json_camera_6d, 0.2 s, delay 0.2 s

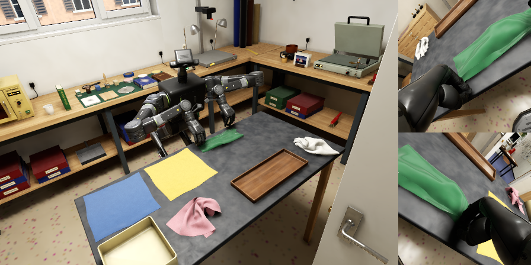R 5 51 1393, 7 84 54, 63 38 -68, 18, tips 15 30 124, 21 63 125, 4 63 125, -13 64 122, -28 66 110. L 174 -52 1529, 5 81 58, -59 -45 67, 0, tips 12 -45 121, 23 -48 125, 3 -51 126, -13 -51 122, -28 -53 109. Base. Camera 823, -8 -84 -54
{"right": {"position": [0.005, 0.051, 1.393], "rotation": [0.774, -0.387, 0.501, 0.629, 0.380, -0.678], "gripper": 0.018, "thumb": [0.015, 0.030, 0.124], "index": [0.021, 0.063, 0.125], "middle": [0.004, 0.063, 0.125], "ring": [-0.013, 0.064, 0.122], "little": [-0.028, 0.066, 0.110]}, "left": {"position": [0.174, -0.052, 1.529], "rotation": [-0.805, 0.378, -0.457, -0.591, -0.446, 0.672], "gripper": 0.000, "thumb": [0.012, -0.045, 0.121], "index": [0.023, -0.048, 0.125], "middle": [0.003, -0.051, 0.126], "ring": [-0.013, -0.051, 0.122], "little": [-0.028, -0.053, 0.109]}, "base": [0.000, 0.000, 0.000]}

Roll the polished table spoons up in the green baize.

{"right": {"position": [-0.003, 0.037, 1.378], "rotation": [0.765, -0.399, 0.505, 0.639, 0.373, -0.673], "gripper": 0.018, "thumb": [0.015, 0.030, 0.124], "index": [0.022, 0.064, 0.126], "middle": [0.004, 0.064, 0.125], "ring": [-0.013, 0.063, 0.122], "little": [-0.028, 0.066, 0.110]}, "left": {"position": [0.171, -0.056, 1.514], "rotation": [-0.839, 0.351, -0.415, -0.541, -0.461, 0.704], "gripper": 0.000, "thumb": [0.012, -0.045, 0.121], "index": [0.024, -0.050, 0.126], "middle": [0.004, -0.050, 0.125], "ring": [-0.013, -0.051, 0.122], "little": [-0.028, -0.053, 0.109]}, "base": [0.000, 0.000, 0.000]}
